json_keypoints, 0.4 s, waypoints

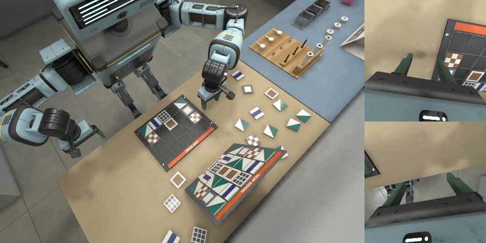R 349 -371 89, 0 0 -100, -1 -100 0, 105. L 524 134 57, 0 0 -100, -8 -100 0, 62. Base. Camera 800 -210 774, -36 24 -90, 65 75 -7
{"right": {"points": [348.3, -371.6, 209.3, 349.3, -309.0, 89.5, 347.9, -433.5, 89.1]}, "left": {"points": [523.0, 134.0, 177.0, 520.4, 93.1, 57.0, 526.8, 175.1, 57.1]}, "base": [0.0, 0.0, 0.000]}

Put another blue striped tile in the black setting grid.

{"right": {"points": [348.5, -371.6, 209.3, 349.5, -309.0, 89.4, 348.1, -433.5, 89.1]}, "left": {"points": [648.6, 235.5, 174.5, 642.2, 195.2, 54.5, 655.9, 276.2, 54.6]}, "base": [0.1, 0.0, 0.000]}
